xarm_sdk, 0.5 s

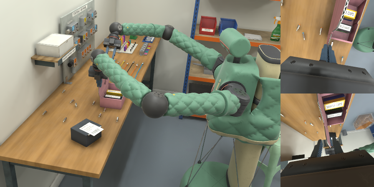R 836 -88 258, 4 71 -71, -100 1 -5, 33. L 846 148 172, 5 -29 -96, -100 1 -5, 2. Base. Camera 460 1754 990, 8 -88 -46, -99 -12 6
right.set_servo_cartesian([836.0, -87.9, 258.3, -175.8, 44.9, -87.6])
right.set_gripper_position(257)
left.set_servo_cartesian([846.1, 147.8, 172.3, -177.0, -16.9, -91.6])
left.set_gripper_position(16)
base.move(0.0, 0.0, 0.0)

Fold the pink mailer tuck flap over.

right.set_servo_cartesian([838.6, -48.6, 218.6, -175.8, 44.9, -87.6])
right.set_gripper_position(110)
left.set_servo_cartesian([845.5, 148.0, 170.6, -176.9, -16.9, -91.6])
left.set_gripper_position(1)
base.move(-0.1, 0.0, 0.0)
